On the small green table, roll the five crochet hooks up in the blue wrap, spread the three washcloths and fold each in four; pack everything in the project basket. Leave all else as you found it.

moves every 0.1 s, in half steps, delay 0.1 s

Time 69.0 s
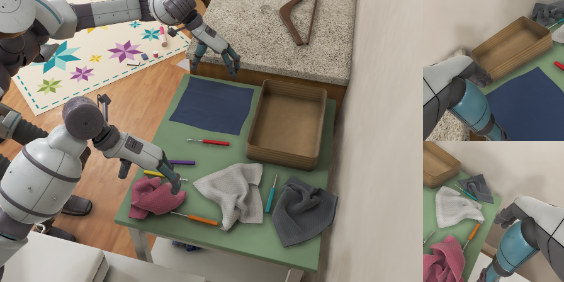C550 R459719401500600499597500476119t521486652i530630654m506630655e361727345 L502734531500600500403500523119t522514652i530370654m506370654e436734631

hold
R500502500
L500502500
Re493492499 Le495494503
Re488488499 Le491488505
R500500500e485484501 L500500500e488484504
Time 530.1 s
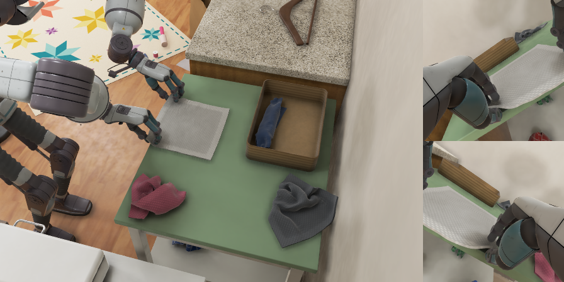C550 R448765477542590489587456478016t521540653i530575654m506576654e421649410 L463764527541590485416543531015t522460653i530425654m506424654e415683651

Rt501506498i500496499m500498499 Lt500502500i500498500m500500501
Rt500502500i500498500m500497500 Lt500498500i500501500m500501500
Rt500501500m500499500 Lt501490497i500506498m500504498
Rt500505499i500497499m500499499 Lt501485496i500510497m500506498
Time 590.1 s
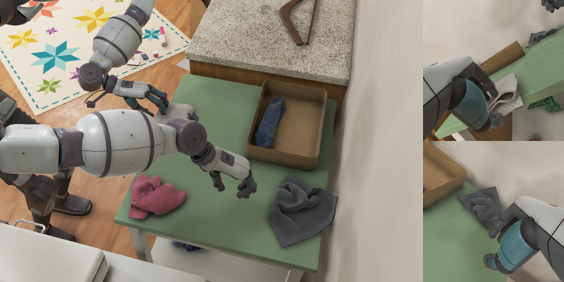C550 R513741409499600500599501485034t521531653i530585654m506585654e389646368 L450764508553585495416553507037t521471653i530413654m506413654e443695611

L505512504501506497500t500501500i500499500m500499500e482518526
L505510504499504498500t500505500i500496500m500496500e483516523
L506510503498504496500t500501500i500499500m500499500e484516520
L508510502t500504500i500495500m500495500
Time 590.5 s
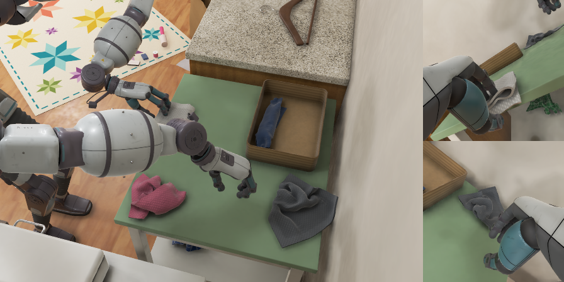C550 R513741409500600500599501485034t521531653i530585654m506585654e389646368 L451766508555584493417555510044t521474653i530410655m506410654e440699615

L509510504t500501500i499498500m500498500
L514508501499500498500t500504500i499494500m500494500
L516508500t501502500i499497500m500497500
L517508498499500498500t501505500i500494500m500494500
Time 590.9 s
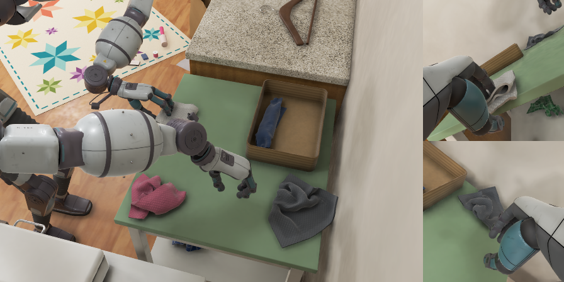C550 R513741409500600500599501485034t521531653i530585654m506585654e389646368 L454768509556582493418557510051t521477653i529405654m506405654e438700617

L518506500t500507500i500492500m501492500
L518504500t500510500i500488500m501488500
L517502498t500511500i500486500m501486500
L517500498t500511500i500485499m500485500e504490498
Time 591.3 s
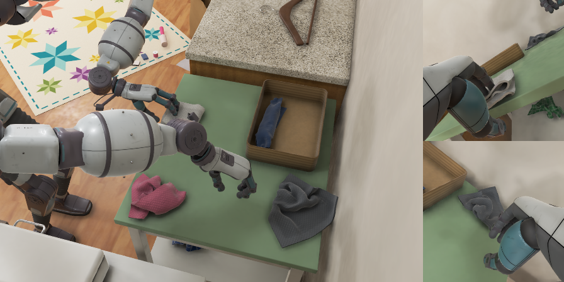C550 R513741409499600500599501485034t521531653i530585654m506585654e389646368 L457769509557582492419557510071t521485653i529394655m506394654e438700618

L515498499t500509500m500487499
L511498499i500499500m499498500
Li500504501m499504501
L500498500m500506501
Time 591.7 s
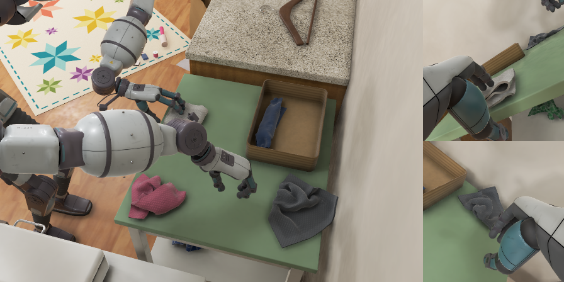C550 R513741409499600500599501485034t521531653i530585654m506585654e389646368 L460769508557582492418557510093t521495653i529383654m506381654e438698618

Li500503500m500504500
hold
hold
L500504500502500499500
L498508501501500497500t500499500i500501500m500502500
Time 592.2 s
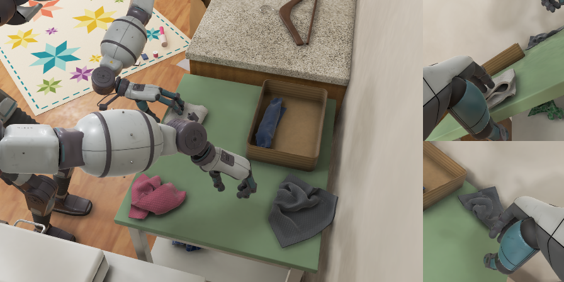C550 R513741409499600500599501485034t521531653i530585654m506585654e389646368 L460768508557582492419557510088t521496653i529388654m506388654e438698618

Lt500497500i500503500m500501500
L501504502501500497500t500493500i500506500m500502500
L501504502500500496500t500498500i500502500m500502500
L496504502500502496500t500496500i500504500m500503500
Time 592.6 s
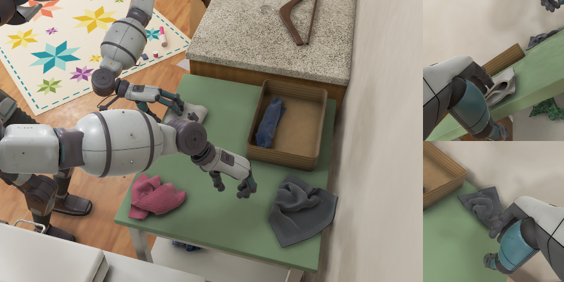C550 R513741409499600500599501485034t521531653i530585654m506585654e389646368 L460769509558581493420559511081t521492653i529392654m506389654e438699618

L492502502499502494500t500499500i500501500m500501500
L490500503499502494500t500498500i500503500m500504500e490518507
L490500503499502494500t500497500i500504500m500502500e484526513
L492500502499502494500t500492500i500507500m500503500e482526514
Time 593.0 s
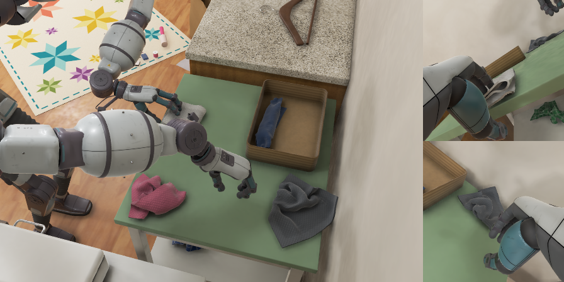C550 R513741409499600500599501485034t521531653i530585654m506585654e389646368 L459770509562578492423562511077t521490653i529393654m506392654e437702618

L490502503499502494500t500498500i501503500m500502500e483522511
L490502503499502494500t500498500i501503500m500505500e485520510
L491500505498502492500t500499500i500502500m500505500
L488500504498502492500t500497500i500504500m500505500
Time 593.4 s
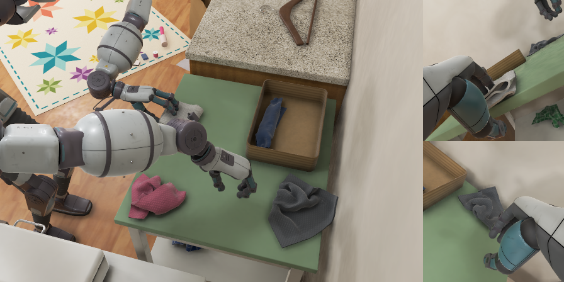C550 R513741409499600500599501485034t521531653i530585654m506585654e389645368 L457770510565575490426566512069t521486653i530398654m506395654e434706621

L490500503499502494500m500505500e490514507
L492500502499500494500t500497500i500503500m500501500e487520509
L492500502499500494500t500501500i500501500m500501500e485522510
L492500502t500497500i500503500m500504500e487518509
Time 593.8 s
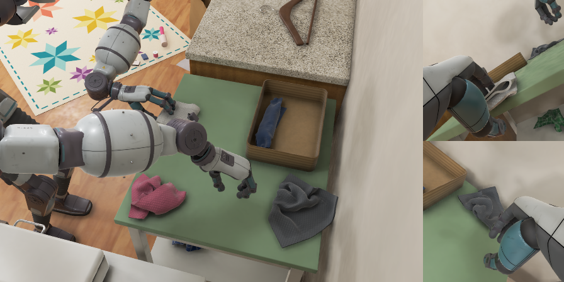C550 R513741409499600500599501485034t521531653i530585654m506585654e389646368 L455769510569572489429570512062t521483653i530401654m506399654e432710622

L495500503498500496500i500502500m500502500e489514506
L496500502500500496500t500491499i500506499m500503499
Lt500499500i500501500m500502500
L498502501499500498500t500496500i500503500m500503500
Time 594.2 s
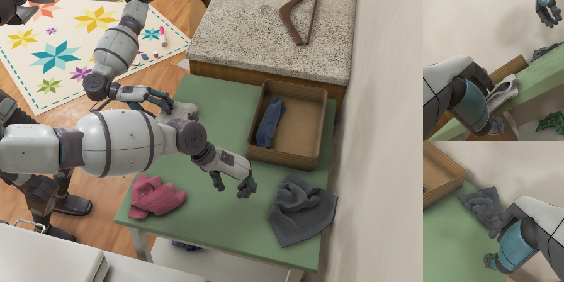C550 R513741409500600500599501485034t521531653i530585654m506585654e389646368 L454769511571570489431572512054t522478653i530405654m506402654e430713623

L500500500t500503501i500499501m500501501
Lt500502500m500501500
Lt500499500i500501500m500502500
Lm500501500
L503498501t500492499i500505499m500503499
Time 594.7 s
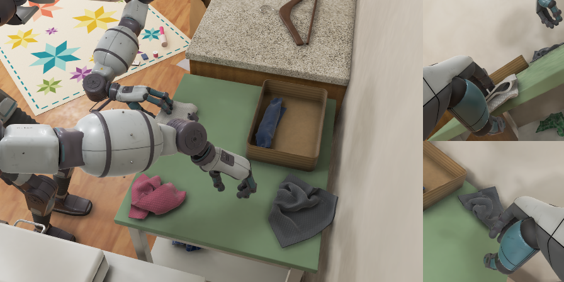C550 R513741409499600500599501485034t521531653i530585654m506585654e389646368 L454769511571569488432572511054t521478653i530405655m506404655e430713623

L504496500t500498500i500503500m500503500
L504496500t500497500i500504500m500505500
L504496500t500498500i500504500m500505500
L504496500t500497500i500504500m500505500
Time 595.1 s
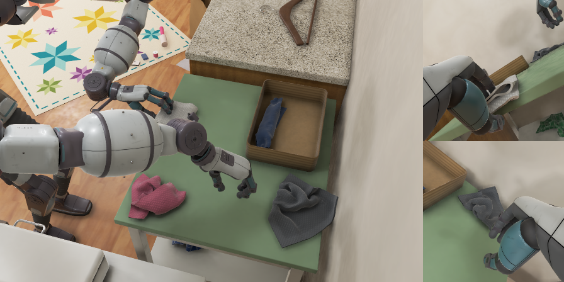C550 R513741409499600500599501485034t521531653i530585654m506585654e389646368 L455768511571569488432572511046t522474653i530409654m506408655e430712624

L504494500501500502500t500497500i500504500m500505500
L504494500500500504500t500497500i500504500m500505500
L504492500502500508500t500497500i500504500m500505500
L506490499502500512500t500496500i500504500m500505500
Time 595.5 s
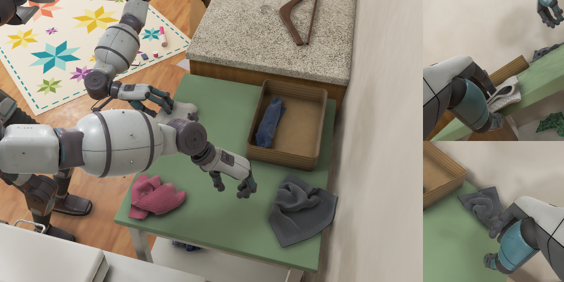C550 R513741409499600500599501485034t521531653i530585654m506585654e389646368 L455767511569571489430570511037t522471653i530413654m506413655e430711624

L505488497503500519500i500504500m500506500e506474508
L506490499503500523500t500496500i500504500m500506500e507468510
L506488499503500523500t500496500i500504500m500506499e506468511
L506488499503500523500t499496500i500504500m500506499
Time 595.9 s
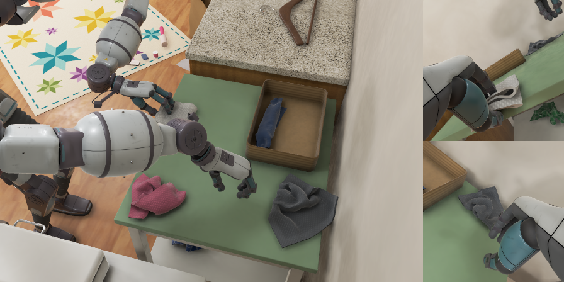C550 R513741409499600500599501485034t521531653i530585654m506585654e389646368 L456765510559580490421560513027t522467653i530418654m506419655e431707626

L508488498503500519500t499496500i500504500m500505500
L508492498503500514500t500496500i500504500m500505500
L508494498501502511500t500495500i500504500m500505500
L506496499502500508500t500495500i500505500
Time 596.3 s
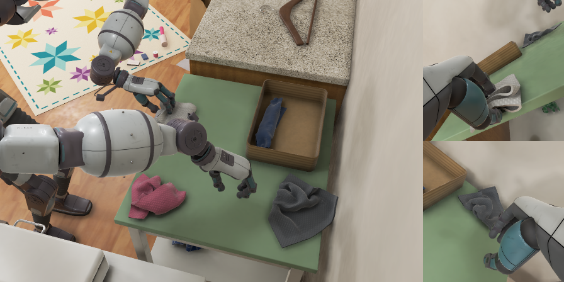C550 R513741409499600500599501485034t521531653i530585654m506585654e389646368 L457764510548587492414549514017t521462653i530423655m506425655e431702627

L504496500500500504500t500495500
L502498499t501492498i500505499m500504499
Lt502483494i500511496m500508497
Lt502477492i500515495m500510496
